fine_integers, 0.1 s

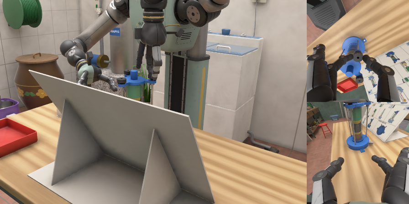R 433 93 95, 6 94 -35, 100 -6 0, 70, tips 0 -45 145, 23 101 130, 0 43 147, -23 102 129. L 408 340 212, 0 1 -100, 43 90 1, 22, tips 0 21 144, 23 -85 143, 0 -19 146, -23 -88 141. Camera 969 977 438, -62 -70 -35, -75 66 2
43276,9274,9462,-15210,-14294,-10613,7033,0,-4514,14509,2303,10139,13033,0,4289,14688,-2303,10244,12935,40760,33951,21245,-6852,-30615,-98,2190,0,2088,14437,2303,-8465,14251,0,-1872,14637,-2303,-8772,14072

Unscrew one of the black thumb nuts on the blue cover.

43286,9276,9469,-15210,-14294,-10612,7038,0,-4545,14497,2303,10294,12884,0,4318,14689,-2303,10254,12961,40720,33886,21235,-5361,-30924,-14,2213,0,2001,14324,2303,-8164,14451,0,-1884,14609,-2303,-8577,14209
